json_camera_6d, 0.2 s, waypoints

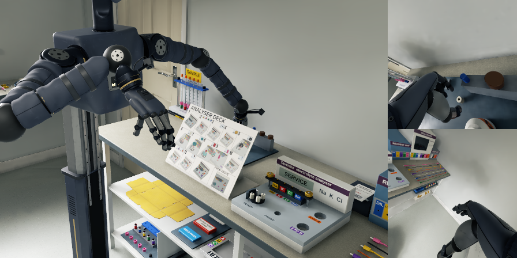R -106 23 1063, -3 92 39, 82 24 -52, 96, tips 15 -12 123, 21 106 124, 4 106 125, -13 107 122, -28 104 102. L 255 31 2129, -3 92 39, -17 38 -91, 24, tips 16 -20 124, 15 -74 125, 7 -43 74, -10 -40 66, -21 -39 60. Base. Camera 894, 3 -92 -39
{"right": {"position": [-0.106, 0.023, 1.063], "rotation": [0.570, -0.302, 0.764, 0.821, 0.244, -0.516], "gripper": 0.096, "thumb": [0.015, -0.012, 0.123], "index": [0.021, 0.106, 0.124], "middle": [0.004, 0.106, 0.125], "ring": [-0.013, 0.107, 0.122], "little": [-0.028, 0.104, 0.102]}, "left": {"position": [0.255, 0.031, 2.129], "rotation": [0.985, 0.093, -0.147, -0.172, 0.381, -0.908], "gripper": 0.024, "thumb": [0.016, -0.020, 0.124], "index": [0.015, -0.074, 0.125], "middle": [0.007, -0.043, 0.074], "ring": [-0.010, -0.040, 0.066], "little": [-0.021, -0.039, 0.060]}, "base": [0.000, 0.000, 0.000]}

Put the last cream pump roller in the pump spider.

{"right": {"position": [-0.106, 0.023, 1.063], "rotation": [0.570, -0.302, 0.764, 0.821, 0.244, -0.516], "gripper": 0.096, "thumb": [0.015, -0.012, 0.123], "index": [0.021, 0.106, 0.124], "middle": [0.004, 0.106, 0.125], "ring": [-0.013, 0.107, 0.122], "little": [-0.028, 0.104, 0.102]}, "left": {"position": [0.256, 0.041, 2.133], "rotation": [0.985, 0.093, -0.147, -0.171, 0.381, -0.908], "gripper": 0.017, "thumb": [0.015, -0.025, 0.124], "index": [0.015, -0.070, 0.125], "middle": [0.006, -0.043, 0.074], "ring": [-0.010, -0.040, 0.066], "little": [-0.022, -0.039, 0.060]}, "base": [0.000, 0.000, 0.000]}
